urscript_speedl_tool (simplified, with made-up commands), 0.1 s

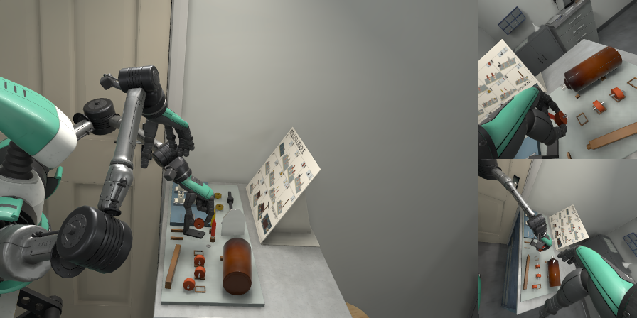R -136 413 1062, 0 100 -1, 50 0 87, 96, tips 15 -12 123, 21 106 124, 4 106 125, -13 107 122, -28 104 102. L -44 686 1278, 2 100 -5, -100 2 -5, 13, tips 15 -26 124, 15 -65 126, 7 -44 63, -10 -41 57, -22 -42 52. Base. Camera 1648, 4 35 93, 99 -10 0

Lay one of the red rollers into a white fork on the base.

right: speedl(in_tool([0.000, 0.000, 0.000, 0.00, 0.00, 0.00]), a=5)
right: rq_move(0)
right: set_thumb([0.000, 0.000, 0.000])
right: set_index([0.000, 0.000, 0.000])
right: set_middle([0.000, 0.000, 0.000])
right: set_ring([0.000, 0.000, 0.000])
right: set_little([0.000, 0.000, 0.000])
left: speedl(in_tool([-0.222, 0.041, -0.036, 0.18, -0.04, -0.04]), a=5)
left: rq_move(255)
left: set_thumb([0.010, -0.008, -0.002])
left: set_index([0.000, 0.000, 0.000])
left: set_middle([0.000, 0.000, 0.000])
left: set_ring([0.004, -0.017, -0.008])
left: set_little([0.000, 0.000, 0.000])
set_base([0.000, 0.000, 0.00])
